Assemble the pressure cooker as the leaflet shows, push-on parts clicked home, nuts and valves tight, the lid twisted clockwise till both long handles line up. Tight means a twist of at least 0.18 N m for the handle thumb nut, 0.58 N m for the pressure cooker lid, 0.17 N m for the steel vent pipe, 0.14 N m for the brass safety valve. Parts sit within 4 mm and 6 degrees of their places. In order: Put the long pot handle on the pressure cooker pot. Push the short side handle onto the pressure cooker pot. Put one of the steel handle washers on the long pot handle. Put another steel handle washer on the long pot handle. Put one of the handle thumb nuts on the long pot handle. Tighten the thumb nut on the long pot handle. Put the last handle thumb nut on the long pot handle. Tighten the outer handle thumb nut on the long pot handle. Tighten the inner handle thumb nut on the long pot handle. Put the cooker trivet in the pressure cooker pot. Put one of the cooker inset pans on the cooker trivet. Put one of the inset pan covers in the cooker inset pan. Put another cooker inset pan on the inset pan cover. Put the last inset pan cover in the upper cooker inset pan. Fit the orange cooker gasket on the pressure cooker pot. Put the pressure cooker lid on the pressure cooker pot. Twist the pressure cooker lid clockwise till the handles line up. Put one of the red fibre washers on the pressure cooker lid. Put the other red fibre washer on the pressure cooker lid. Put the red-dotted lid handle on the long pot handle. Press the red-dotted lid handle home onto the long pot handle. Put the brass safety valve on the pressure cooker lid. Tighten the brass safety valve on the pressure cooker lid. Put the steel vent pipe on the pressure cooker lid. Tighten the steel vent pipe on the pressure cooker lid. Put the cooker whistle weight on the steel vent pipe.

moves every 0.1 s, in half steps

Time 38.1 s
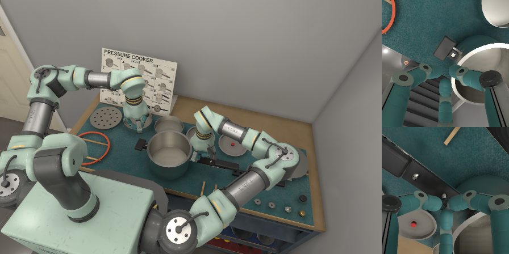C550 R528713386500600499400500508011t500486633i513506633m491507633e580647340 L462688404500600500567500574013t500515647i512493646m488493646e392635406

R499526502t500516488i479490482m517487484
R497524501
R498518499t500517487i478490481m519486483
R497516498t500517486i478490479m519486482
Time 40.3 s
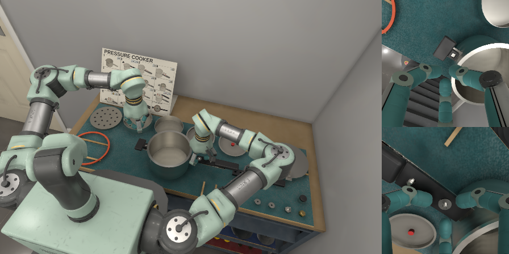C550 R528717387501600497400502509036t500473633i520512632m477513633e578650342 L462688405500600500567501574013t500515647i512493646m488493646e392636406

R501426496m504498500
R505406486500496500500t500510495i488493493m511493493
R527420453502484501500t500501500i499500500m501499500
R551456414502470501500t500504498i493496496m508496496
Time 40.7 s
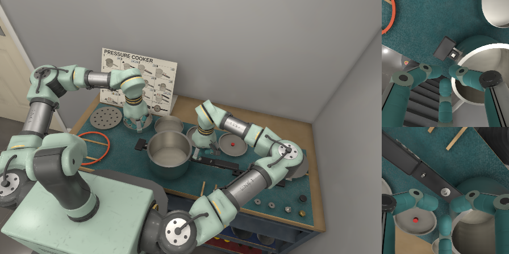C550 R530703383501600498400501503022t500480631i515509630m483509630e580642339 L462688405500600499567500574013t500515647i512493646m488493646e392635406

R575496384503460502500t500496502i506503503m496503503
R578518379503458502500m497502502
R567552395503462502500t500497502e546526379
R549582422502470501500
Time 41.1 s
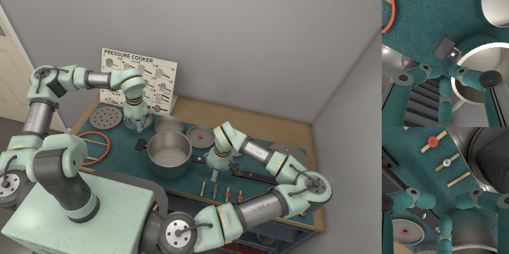C550 R543708363500600501402500479029t500477632i519511632m481511632e591644315 L463688404500600500567500574013t500515647i512493646m488493646e392636406

R524604454
R508606481
R498586496
R498560499
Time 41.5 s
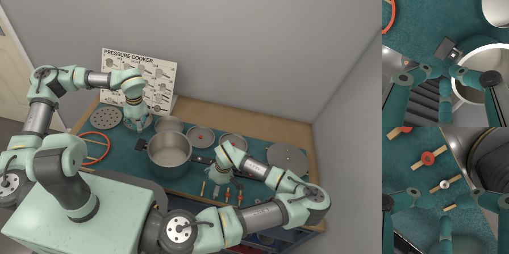C550 R545726359500600500403500474030t500477633i520511632m481511632e593652309 L462688405500600499567501574013t500515647i512493646m488493646e392636406

R498530499
hold
hold
hold
hold
